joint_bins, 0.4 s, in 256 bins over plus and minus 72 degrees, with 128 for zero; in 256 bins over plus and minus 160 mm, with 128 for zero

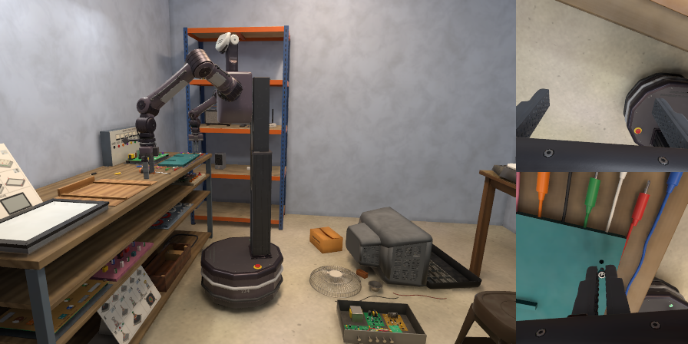R joints 44 86 -76 61 -59 13 -27, 309 -678 817, 1 0 -100, -100 -9 -1, 7. L joints -49 121 13 96 -48 16 119, 439 455 897, 0 0 -100, 0 -100 0, 110. Torso joints 763. Base. Camera 142 1872 1223, -12 -97 -23, -99 12 1

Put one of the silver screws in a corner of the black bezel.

125 149 126 167 136 123 148 0 128 128 128 128 128 128 128 255 128 128 128 128
